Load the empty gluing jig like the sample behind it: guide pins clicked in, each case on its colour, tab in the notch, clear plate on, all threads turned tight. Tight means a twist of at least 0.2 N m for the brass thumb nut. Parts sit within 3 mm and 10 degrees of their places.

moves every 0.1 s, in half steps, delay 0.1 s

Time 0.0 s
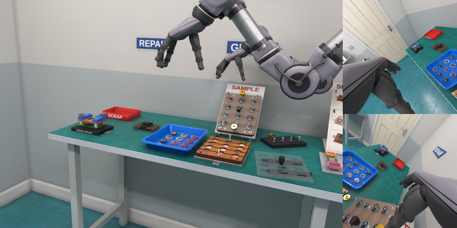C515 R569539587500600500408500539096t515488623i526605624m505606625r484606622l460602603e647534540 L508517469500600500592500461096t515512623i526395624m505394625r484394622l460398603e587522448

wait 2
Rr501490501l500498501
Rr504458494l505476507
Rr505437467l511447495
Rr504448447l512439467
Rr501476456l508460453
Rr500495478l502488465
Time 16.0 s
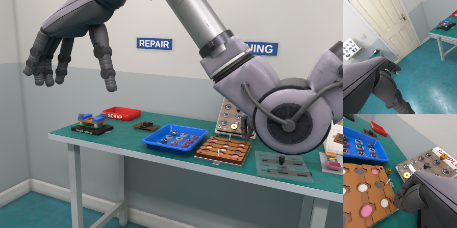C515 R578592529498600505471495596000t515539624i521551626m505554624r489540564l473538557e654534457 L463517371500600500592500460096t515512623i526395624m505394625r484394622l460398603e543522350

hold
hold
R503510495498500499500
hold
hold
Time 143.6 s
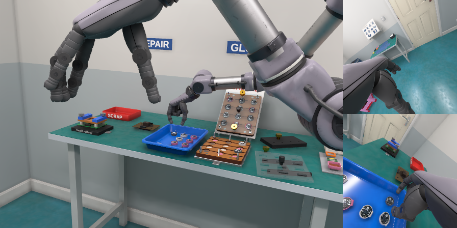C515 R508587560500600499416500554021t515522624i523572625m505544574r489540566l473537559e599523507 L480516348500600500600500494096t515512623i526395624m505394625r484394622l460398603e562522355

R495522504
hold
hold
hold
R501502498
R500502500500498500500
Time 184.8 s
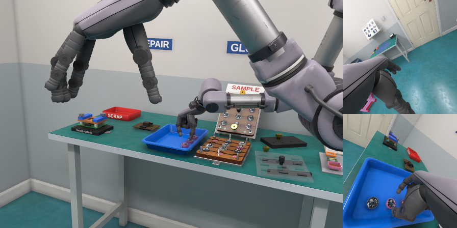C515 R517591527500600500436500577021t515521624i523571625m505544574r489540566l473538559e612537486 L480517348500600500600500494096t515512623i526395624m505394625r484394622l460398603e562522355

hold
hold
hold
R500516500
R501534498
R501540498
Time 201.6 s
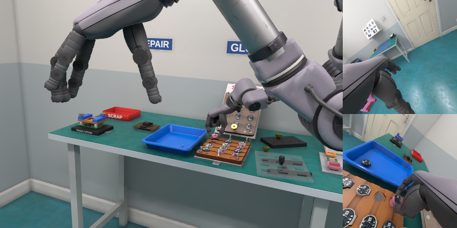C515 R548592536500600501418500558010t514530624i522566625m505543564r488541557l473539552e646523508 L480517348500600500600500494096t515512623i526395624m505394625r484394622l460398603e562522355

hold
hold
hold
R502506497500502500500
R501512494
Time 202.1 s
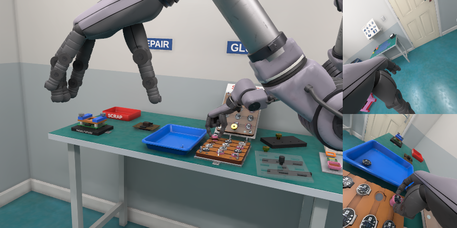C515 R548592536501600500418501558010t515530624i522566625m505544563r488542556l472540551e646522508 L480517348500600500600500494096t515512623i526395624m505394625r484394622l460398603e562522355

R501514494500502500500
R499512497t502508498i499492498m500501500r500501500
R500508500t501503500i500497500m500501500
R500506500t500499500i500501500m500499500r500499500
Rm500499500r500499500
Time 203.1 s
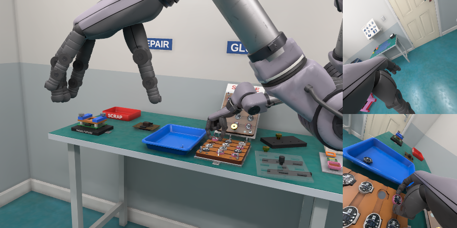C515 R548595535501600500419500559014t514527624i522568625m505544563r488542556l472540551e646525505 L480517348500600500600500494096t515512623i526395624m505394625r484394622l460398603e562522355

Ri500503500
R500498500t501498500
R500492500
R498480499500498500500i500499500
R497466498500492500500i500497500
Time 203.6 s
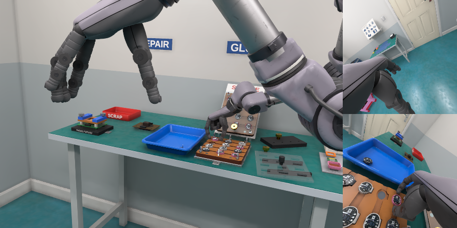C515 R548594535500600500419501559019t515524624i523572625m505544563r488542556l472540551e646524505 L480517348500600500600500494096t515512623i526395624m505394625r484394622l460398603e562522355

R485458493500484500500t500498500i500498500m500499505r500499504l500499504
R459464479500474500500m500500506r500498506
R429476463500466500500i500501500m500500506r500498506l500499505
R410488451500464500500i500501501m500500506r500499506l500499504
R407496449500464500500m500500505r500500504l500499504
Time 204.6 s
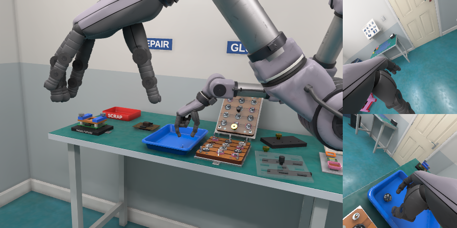C515 R515587517500600500401500511020t515522624i523571626m505543574r489540566l473538559e619533496 L480516348500600500600500494096t515512623i526395624m505394625r484394622l460398603e562522355

R482528491
hold
R500506500502500501500
hold
hold
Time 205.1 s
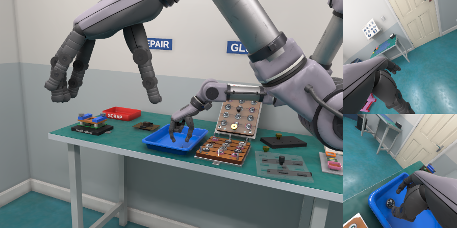C515 R511591515500600500400500507020t515522624i523571626m505543574r489540566l473538559e613534492 L480517348500600500600500494096t515512623i526395624m505394625r484394622l460398603e562522355

hold
R503516499
R504532498
R502538497
R498532499t500501501i500497500
R499520502t500504501i499494500
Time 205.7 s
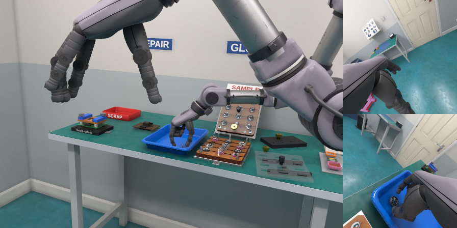C515 R512596515500600500400500507020t515522624i523571626m505543574r489540566l473538559e612535490 L480517348500600500600500494096t515512623i526395624m505394625r484394622l460398603e562522355

R500510500i499494499
Rt500506500i499493500
Rt500506500i499494500
Rt501504499i500497499
Rt501508498i499494497m500500498r500500498l500500499
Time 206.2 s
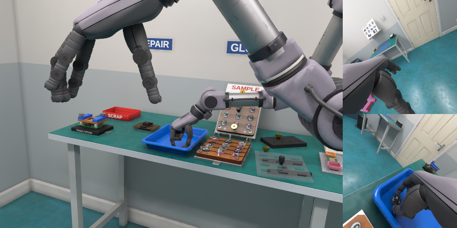C515 R511599515500600500400500507013t514526625i522565626m505543574r489540566l473538559e611535489 L480517348500600500600500494096t515512623i526395624m505394625r484394622l460398603e562522355

Rt502512497i499490496m500500497r500500497l500500497
Rt501512497i499489497m500500497
R500490500500502500500t502512497i499488497m500500497r500500497
R500470500500506500500m500500497r500500497l500500498
R508450503500516500500i499488496m500500497l500500498
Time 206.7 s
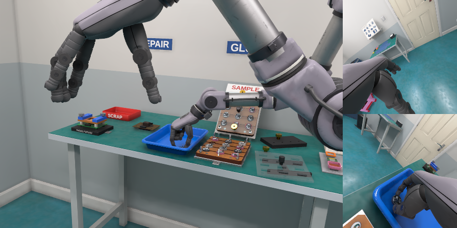C515 R511598515500600500400500508011t514528624i522564626m505543570r489540562l473538556e612535490 L480517348500600500600500494096t515512623i526395624m505394625r484394622l460398603e562522355

R521436508500526500500m500500497r500500497l500500498
R544444516500534500500m500500497l500501498
R573468527500538500500m500500497r500501497l500501498
R598490533498538499500
R607498536498538499500t503512497m500501498r500501498l500501498
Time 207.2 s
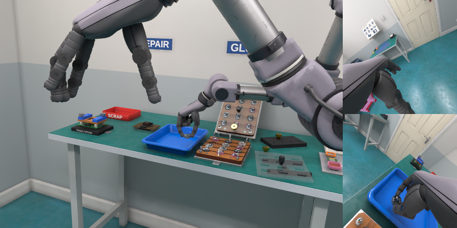C515 R523586519500600500406500534011t514527624i522564625m505544565r488540558l473539553e628533495 L480516348500600500600500494096t515512623i526395624m505394625r484394622l460398603e562522355

R596504534500536500500
R579514528500532500500
R553526517500522500500m500501499r500501499l500501499
R528532508
R512528503
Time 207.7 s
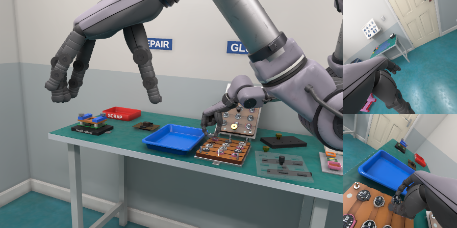C515 R543589526500600500418500558012t514527624i522564625m505545563r488542556l472540551e644529499 L480517348500600500600500494096t515512623i526395624m505394625r484394622l460398603e562522355

R503514502
hold
hold
hold
hold
R498506499500504500500
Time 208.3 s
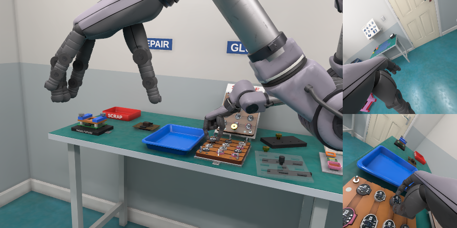C515 R544592526500600500418500558012t514527624i522564625m505545563r488542556l472540551e644529498 L480517348500600500600500494096t515512623i526395624m505394625r484394622l460398603e562522355

R498514499500506500500
R498516499
R500514500500502500500t503509498i499491497r500501500
R500508500t501503499i500497499
R500504500t500499500i500501500r500499500
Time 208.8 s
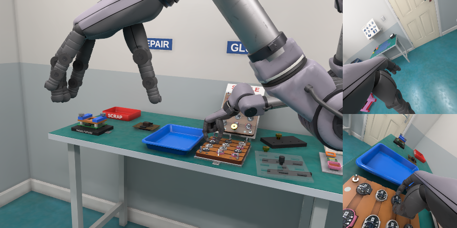C515 R544595526500600500420500560013t514527624i522564625m505545563r488542556l472540551e643531496 L480517348500600500600500494096t515512623i526395624m505394625r484394622l460398603e562522355

Rr500499500
Rt500499500i500501500
R500502500t500499500
Rt500497500i500503500
Rt500494500i500506500m500499503r500499503l500499502
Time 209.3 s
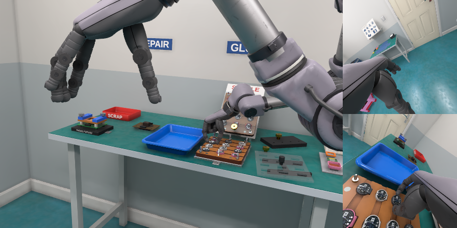C515 R544595526500600500420500560015t514525624i522566626m505545563r488542556l472540551e642531496 L480517348500600500600500494096t515512623i526395624m505394625r484394622l460398603e562522355

Ri501507500m500499506r500499505l501498505
Rt501494500i501506500r500499505l501497506
R501500498m500500506r500499506l500498505
R501492498i500501500m500500505r500499505l500500504
R500480500t501499500i500498500m500499505r500500504l500500503
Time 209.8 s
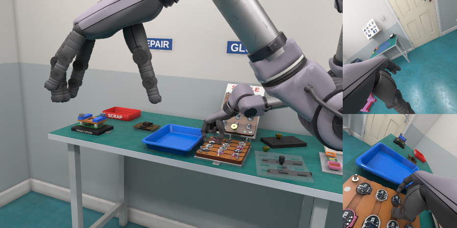C515 R544595526500600500420500560025t514519624i523574626m505544571r489540564l473537557e643531496 L480517348500600500600500494096t515512623i526395624m505394625r484394622l460398603e562522355

R500460500
R500446500t500502500
R500448500t500503500i500499500
R499460502
R500480500
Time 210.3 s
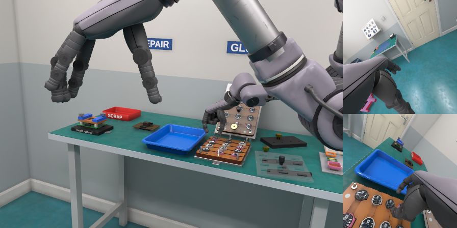C515 R544584526500600500420500560022t515521624i523571625m505543574r489540566l473537559e645527501 L480517348500600500600500494096t515512623i526395624m505394625r484394622l460398603e562522355

hold
hold
hold
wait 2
Rt500496501i501506501m500500505
Rt499485502i502517502m500507525
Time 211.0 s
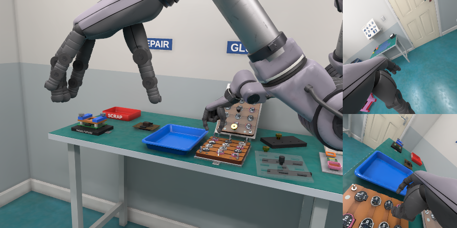C515 R544583526500600500420500560021t515521624i523571626m505543574r489540566l473537559e645526503 L480517348500600500600500494096t515512623i526395624m505394625r484394622l460398603e562522355

Rt500474500i502526500m500532545
Rt500472498i502525499m500557544
Rt500479497i502517497m500550525
Rt500489498i501510498m500536506
hold
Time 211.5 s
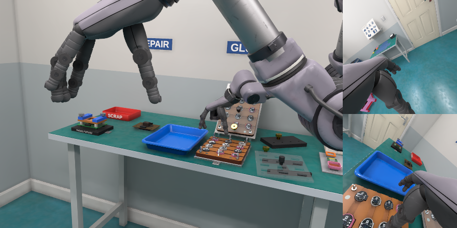C515 R544583526500600500420500560095t515489623i526603625m505596626r489540566l473537559e645526503 L480517348500600500600500494096t515512623i526395624m505394625r484394622l460398603e562522355

hold
R500476500t500503501i499494501m500496500
R500454500t500506501i499490501m500491500
R499462502t500509501i499488501m500488500
Rt500511501i499490500m500489500
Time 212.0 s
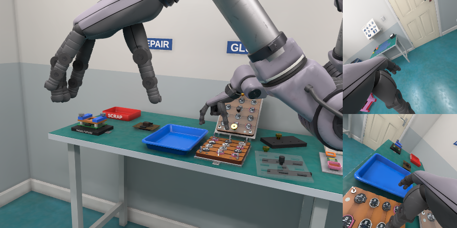C515 R544577526500600500420499560091t515492624i525598625m505599625r489540566l473537559e646524506 L480517348500600500600500494096t515512623i526395624m505394625r484394622l460398603e562522355

Rt500511500i499490500m500489500
Rt500511500i499490500m500489500
Rt500511500i499489500m500489500
Rt500511500i499489500m500489500 B499500500
Rt500511500i499489500m500489500 B491501500
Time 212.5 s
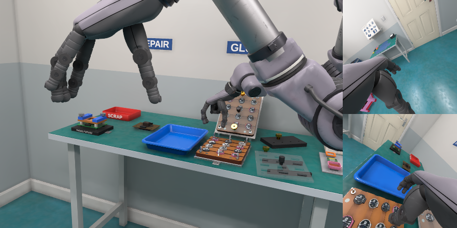C515 R544576526500600500420500560055t515510625i523580626m505580625r489540566l473537559e646523507 L480517348500600500600500494096t515512623i526395624m505394625r484394622l460398603e562522355

Rt500510500i499489500m500489500 B476502500
Rt500510500i500495500m500495500 B460504500
Rt500505500 B449505500
Rt500503499i500497499m500497499 B446505500
Rt500499500i500498500m500499500 B448504500
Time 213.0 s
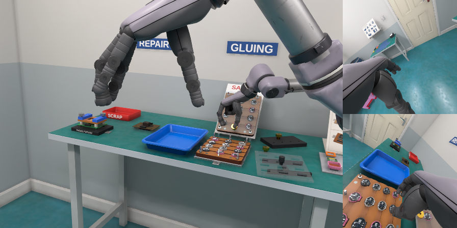C515 R561576523500600500420500560034t515522625i523571626m505571625r489540566l473537559e660523505 L497517345500600500600500494096t515512623i526395624m505394625r484394622l460398603e576522353

Rt500503500m500498500 B458503500
Rt500504500i500499500 B474502500
Rt500501500i500499500
Rt500501500i500501500
Ri500501500
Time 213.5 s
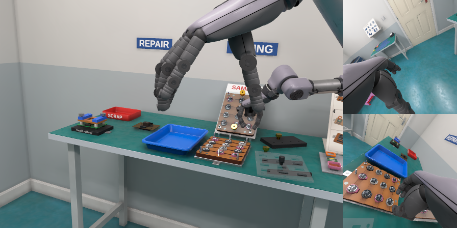C515 R577577521500600500420500560029t515524624i522568625m505569625r489540566l473537559e678523502 L513517343500600500600500494096t515512623i526395624m505394625r484394622l460398603e595522350

hold
hold
hold
hold
R508502484500496500500
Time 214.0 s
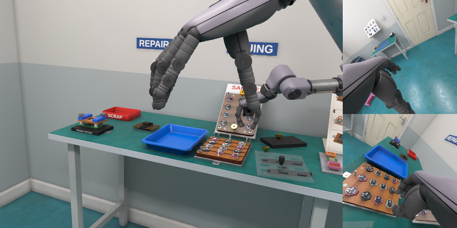C515 R575576521500600500420500560030t515525624i522569625m505569625r489540566l473537559e678523502 L512517343500600500600500494096t515512623i526395624m505394625r484394622l460398603e594522351

R519504465499490502500
R532508442501484503500
R540510428500478504500
R546512415500474504500
R548510412500474504500
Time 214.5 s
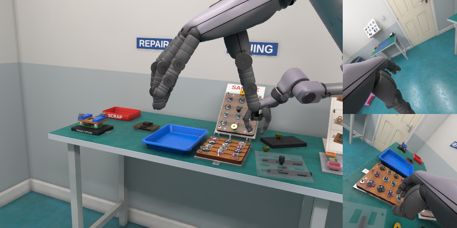C515 R582578508498600500413498549030t515525624i522569625m505569625r489540566l473537559e685524496 L512517343500600500600500494096t515512623i526395624m505394625r484394622l460398603e594522351

R546510411500474504500
R545512413500474504500
R543514420500474504500
R538514432498476503500
R525518452499484502500
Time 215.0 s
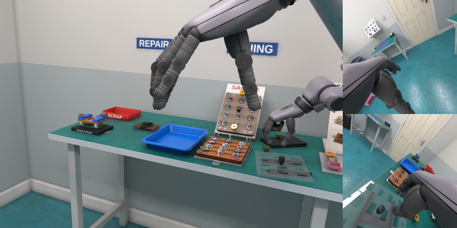C515 R594581486494600500404494527030t515525624i522569625m505569625r489540566l473537559e700526473 L512517343500600500600500494096t515512623i526395624m505394625r484394622l460398603e594522351

R513520475
R505516489
hold
hold
hold
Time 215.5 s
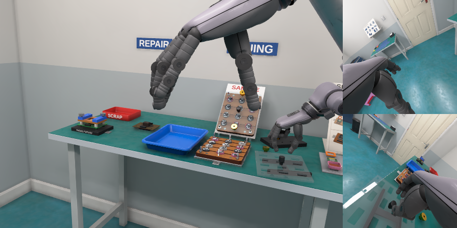C515 R597584481493600499403494523030t515525624i522569625m505569625r489540566l473537559e703526464 L512517343500600500600500494096t515512623i526395624m505394625r484394622l460398603e594522351

hold
R500516500
R500530500
R500536500
R500532500t500502500i500499500m500499500
R500520500t500505500i500495500m500496500
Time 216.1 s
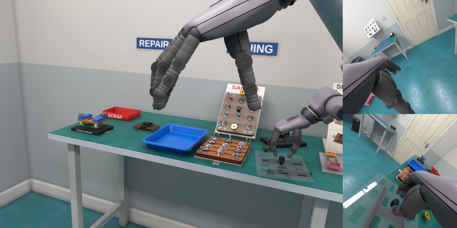C515 R597590481493600499403494523030t515525624i522569625m505569625r489540566l473537559e701527463 L512517343500600500600500494096t515512623i526395624m505394625r484394622l460398603e594522351

R500508500m500496500
Rt500504500i500495500m500496500
Rt500504500i500495500m500495500
Rt500504500i500495500
Rt500504500i500495500m500495500
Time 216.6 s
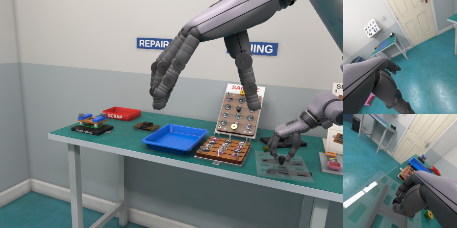C515 R597592481493600499403494523019t515530624i522563625m505564625r489540566l473537559e701527462 L512517343500600500600500494096t515512623i526395624m505394625r484394622l460398603e594522351

Rt500499500i500495500m500495500
Ri500499500m500495500
Rt501509498i500497499m500498499
Rt502524492i499492496m500494496r500500498l500500498
R500502500t503533486i499486494m500490494r500500497
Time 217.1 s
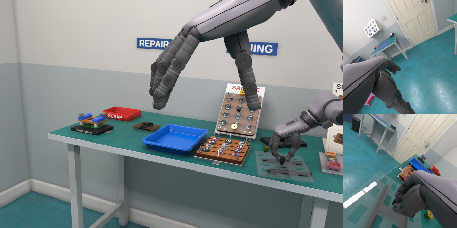C515 R597592481493600499403494523014t515530625i522559625m505558626r489540566l473537559e701527462 L512517343500600500600500494096t515512623i526395624m505394625r484394622l460398603e594522351

Rt502524490i499487495m500490495l500500497
R500500500t503523491i499486495m500488495r500500497
Rt503524491i499485495r500500497l500500498
R500496500t503525490m500488494l500500498
R500482500t504526489i499485494m500487494r500500497l500500498
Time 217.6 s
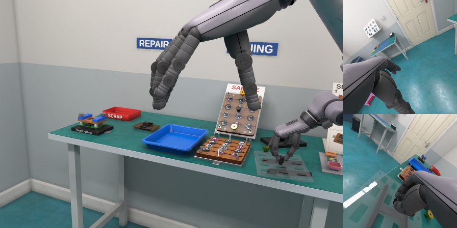C515 R597592481493600499403494523010t515534624i522559625m505559625r489540561l473537556e701527462 L512517343500600500600500494096t515512623i526395624m505394625r484394622l460398603e594522351

R500464500t504527489l500500498
R498450503499502502500t504527488r500501497l500501498
R489444510499504502500t504529487i499484493m500486493l500501498
R463458529500506500500t505532485i499482493m500485492r500501498l500501498
R433478550500508500500t505533485r500501499
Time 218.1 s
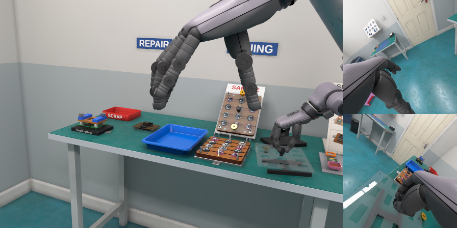C515 R595581482492600499403493525010t515534624i521559625m505559625r488541557l473538553e701526468 L512517343500600500600500494096t515512623i526395624m505394625r484394622l460398603e594522351

R415492565500508500500r500501499l500501499
R412496570500510500500i499482492r500502499
R413498571500510500500
R413498568500510500500
R412498570502510501500
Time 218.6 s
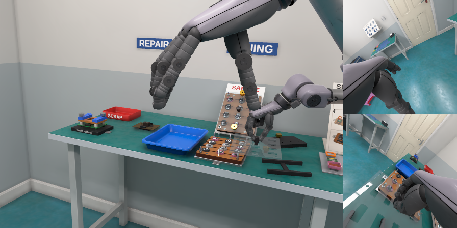C515 R574580499493600499406494533009t515535624i521559625m505559625r488543556l472539551e679532486 L512517343500600500600500494096t515512623i526395624m505394625r484394622l460398603e594522351

R416498566502510501500
R434500553500508500500
R450502539500506500500
R467506527
R480506513
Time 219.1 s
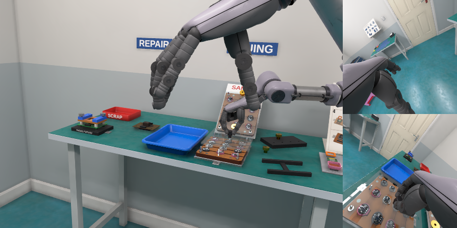C515 R557580513493600499408494539009t515535624i521559625m505559625r488543555l472539551e663533491 L512517343500600500600500494096t515512623i526395624m505394625r484394622l460398603e594522351

R491504506
hold
hold
hold
hold
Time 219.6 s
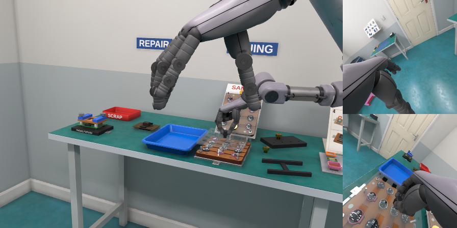C515 R554581515493600499408494539009t515535624i521559625m505559625r488543555l472539551e660533491 L512517343500600500600500494096t515512623i526395624m505394625r484394622l460398603e594522351

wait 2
R501502498500502500500
R504506498
R504508498501502503500
R503510499
R500510500
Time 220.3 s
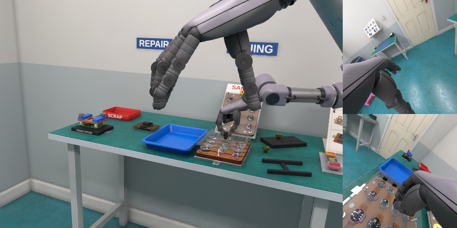C515 R555583514492600499409493540009t515535624i521559625m505559625r488543555l472539551e661534490 L512517343500600500600500494096t515512623i526395624m505394625r484394622l460398603e594522351

R500510500
R499510502
R500510500
R500510500
R500510500
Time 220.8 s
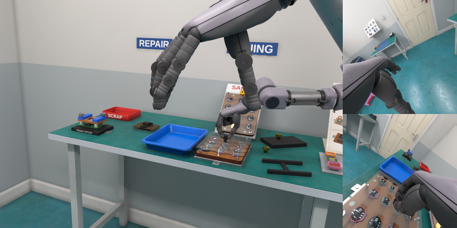C515 R555586514491600500409492540009t515535624i521559625m505559625r488543555l472539551e661534488 L512517343500600500600500494096t515512623i526395624m505394625r484394622l460398603e594522351

R500510500
R500510500
R500508500
hold
hold
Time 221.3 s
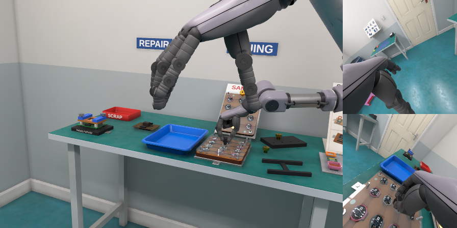C515 R555588514491600500409492540009t515535624i521559625m505559625r488543555l472539551e661535487 L512517343500600500600500494096t515512623i526395624m505394625r484394622l460398603e594522351

R500502500t504525490i499486495m500488494l500501500
R500502500498502499500t501509497i500495498m500496498
Rt500499500i500501500m500501500l500499500
R500502500500500500500l500499500
Ri500501500m500501500
R500498500t500500499m500501500
R500484500t500498500i500503500m500503500
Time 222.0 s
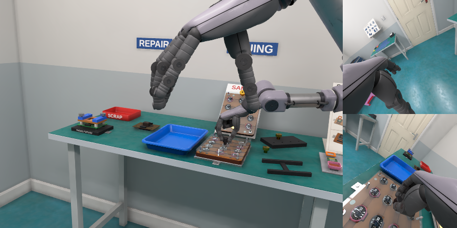C515 R555588514492600499409493541014t515532624i522561626m505561625r488543555l473539551e660535487 L512517343500600500600500494096t515512623i526395624m505394625r484394622l460398603e594522351

R502468501
R517466503501500498500t500495500i500505500m500505500r500499503l500500502
R537478504t500492500i501507500m500507500r500499505l500499505
R564490507500498496500t500491500i501509500m500509500r500499505l500498505
R586498509499498494500m500506500r500499505l500499505
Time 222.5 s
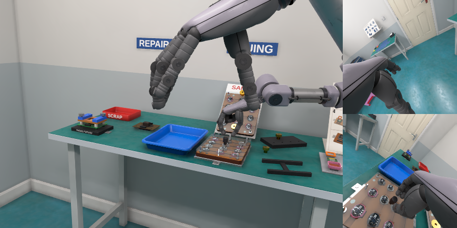C515 R558582515492600500409493541024t515528624i522566626m505567625r488543558l473539553e665532492 L512516343500600500600500494096t515512623i526395624m505394625r484394622l460398603e594522351

R599500512499500494500i500503500r500499505l500500504
R601500511499500494500r500499504
R604502511500498493500r500498503
R597504511501498494500r500499502
R576516507500500496500
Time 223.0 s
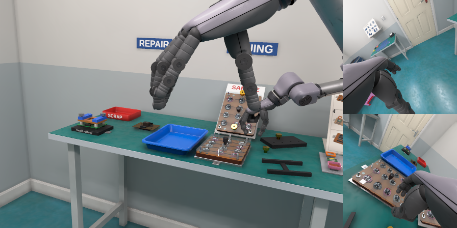C515 R583582517497600500408498540036t515521624i523572626m505573625r489541565l473538559e687516506 L512517343500600500600500494096t515512623i526395624m505394625r484394622l460398603e594522350

R554528503499500497500
R528536501
R512534500
R503522499
hold
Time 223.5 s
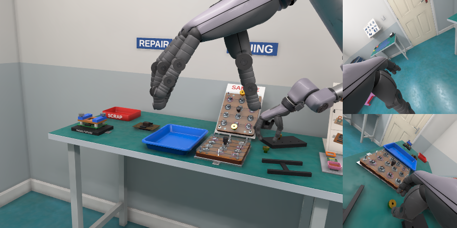C515 R596589518500600500408500540036t515521624i523572626m505573625r489540566l473538559e695511506 L512517343500600500600500494096t515512623i526395624m505394625r484394622l460398603e594522351

R501500503
hold
hold
hold
R499516502
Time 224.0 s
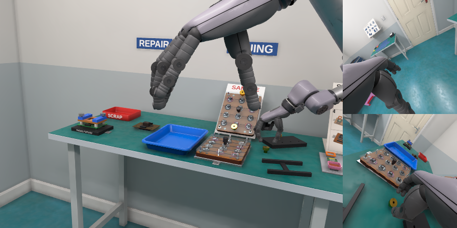C515 R596590518500600500408500540036t515521624i523572626m505573625r489540566l473538559e695511506 L512517343500600500600500494096t515512623i526395624m505394625r484394622l460398603e594522351

R499532502
R500536500
R500532500t500501500i500498500m500498500
R502520501t500505500i499494500m500495500
R500508500
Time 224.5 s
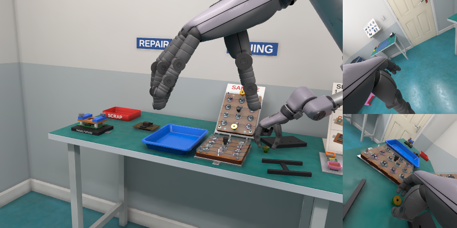C515 R596596519500600500408500540036t515521624i523572626m505572625r489540566l473538559e694516501 L512517343500600500600500494096t515512623i526395624m505394625r484394622l460398603e594522351

R500502500i499494500m500495500
Rt500504500i499494500m500495500
Ri499494500m500495500
Rt500504500i500499500m500495500
Rt500499500m500495500
